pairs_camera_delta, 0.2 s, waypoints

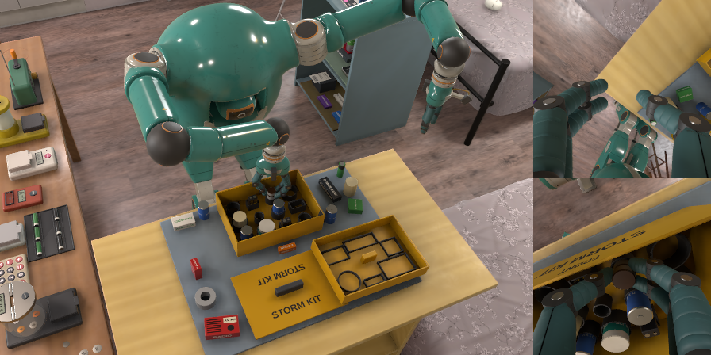R 12 39 1450, -4 65 76, 100 0 6, 15, tips 0 -17 145, 12 15 146, -12 17 146. L 442 -150 1406, -3 64 77, -47 67 -58, 32, tips 0 25 146, 12 -24 147, -12 -24 147. Base. Camera 1893, 3 -64 -76

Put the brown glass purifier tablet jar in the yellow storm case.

R: position x=-1 y=+1 z=+2 rotation rx=+0.1 ry=-0.1 rz=+0.1 grip=-15 thumb thumb_x=+0 thumb_y=+7 thumb_z=-2 index index_x=+0 index_y=-4 index_z=-1 middle middle_x=+0 middle_y=-5 middle_z=-1 | L: position x=+0 y=+0 z=+0 thumb thumb_x=+0 thumb_y=+0 thumb_z=+0 index index_x=+0 index_y=+0 index_z=+0 middle middle_x=+0 middle_y=+0 middle_z=+0 | base forward=+0 left=+0 turn_left=+0.0
